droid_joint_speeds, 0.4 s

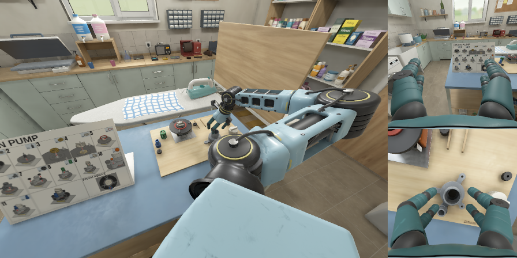R joints 75 140 -93 118 -88 58 -82, 194 -606 957, 23 -14 -96, -51 -86 0, 55, tips 19 -36 131, 19 35 131, -19 36 131, -19 -35 131. L joints -7 28 63 131 109 -84 55, 368 362 1202, 78 -63 -7, -63 -77 -6, 112, tips 19 66 131, 19 -66 131, -19 -66 131, -19 66 131. Torso joints 715. Base. Head -65 42. Camera 85 -76 1422, 31 -67 -67, -91 -42 0

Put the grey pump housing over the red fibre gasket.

[-0.01, -0.07, -0.19, -0.03, -0.11, -0.18, 0.05, 0.61, 0.000, 0.012, -0.001, 0.000, -0.013, 0.000, 0.000, -0.013, -0.001, 0.000, 0.013, 0.000, 0.00, 0.00, 0.00, 0.00, 0.00, 0.00, 0.00, 0.00, 0.000, 0.000, 0.000, 0.000, 0.000, 0.000, 0.000, 0.000, 0.000, 0.000, 0.000, 0.000, 0.000, 0.000, 0.000, 0.000, 0.00, 0.00]
